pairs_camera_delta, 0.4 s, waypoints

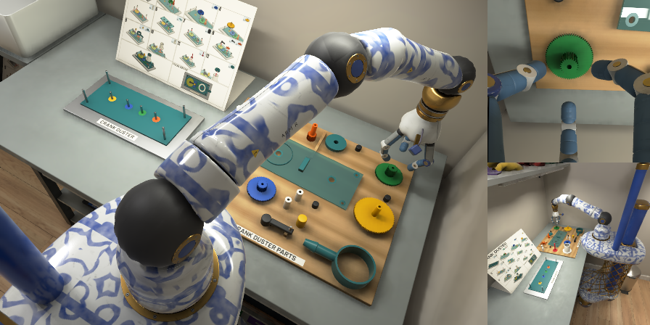R 393 -15 919, -8 62 78, -55 -68 49, 53, tips 0 -34 147, 30 17 147, -30 17 147. Base. Camera 785, 7 -61 -79

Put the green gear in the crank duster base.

position x=+2 y=+5 z=+11 rotation rx=+0.3 ry=+0.4 rz=+0.1 grip=+1 thumb thumb_x=+0 thumb_y=+2 thumb_z=+0 index index_x=-1 index_y=-1 index_z=+0 middle middle_x=+1 middle_y=-1 middle_z=+0 | base forward=+0 left=+0 turn_left=+0.0
